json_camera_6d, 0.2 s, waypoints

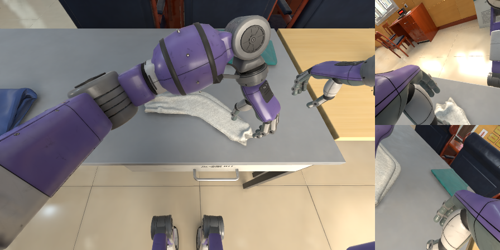R 342 -82 437, 1 50 87, -41 -79 46, 37, tips 15 21 124, 21 72 125, 4 73 125, -12 72 121. L 164 0 417, -5 46 89, -74 -61 27, 59, tips 15 -10 125, 21 -83 125, 4 -84 125, -12 -84 122. Base. Head 0 60. Camera 1191, 0 -50 -87
{"right": {"position": [0.342, -0.082, 0.437], "rotation": [-0.912, 0.360, -0.198, -0.411, -0.787, 0.460], "gripper": 0.037, "thumb": [0.015, 0.021, 0.124], "index": [0.021, 0.072, 0.125], "middle": [0.004, 0.073, 0.125], "ring": [-0.012, 0.072, 0.121]}, "left": {"position": [0.164, 0.000, 0.417], "rotation": [-0.669, 0.644, -0.371, -0.742, -0.612, 0.274], "gripper": 0.059, "thumb": [0.015, -0.010, 0.125], "index": [0.021, -0.083, 0.125], "middle": [0.004, -0.084, 0.125], "ring": [-0.012, -0.084, 0.122]}, "base": [0.000, 0.000, 0.000], "head": [-0.001, 1.049]}

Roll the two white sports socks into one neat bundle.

{"right": {"position": [0.344, -0.080, 0.437], "rotation": [-0.912, 0.359, -0.199, -0.411, -0.788, 0.458], "gripper": 0.037, "thumb": [0.015, 0.020, 0.124], "index": [0.021, 0.073, 0.125], "middle": [0.004, 0.073, 0.125], "ring": [-0.012, 0.072, 0.121]}, "left": {"position": [0.167, 0.011, 0.429], "rotation": [-0.654, 0.657, -0.376, -0.755, -0.597, 0.270], "gripper": 0.058, "thumb": [0.015, -0.009, 0.124], "index": [0.021, -0.084, 0.126], "middle": [0.004, -0.084, 0.125], "ring": [-0.012, -0.083, 0.121]}, "base": [-0.001, 0.001, 0.000], "head": [-0.001, 1.047]}
